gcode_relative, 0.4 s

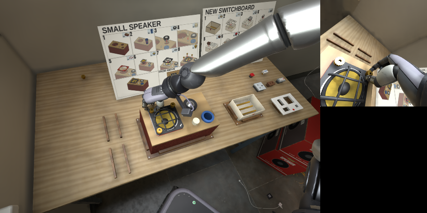R 486 -192 143, 0 0 -100, 86 51 0, 5, tips 11 27 104, 14 50 105, 6 38 53, -8 37 47. Base. Camera 338 49 630, 23 -47 -85, -82 -56 9

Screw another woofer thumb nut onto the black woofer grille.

G91 G1 X0.1 Y-0.3 Z0.0 A0.0 B0.0 C0.0 S7.1
M100 (thumb) -10.8 -34.2 16.9
M100 (index) -6.9 31.9 17.2
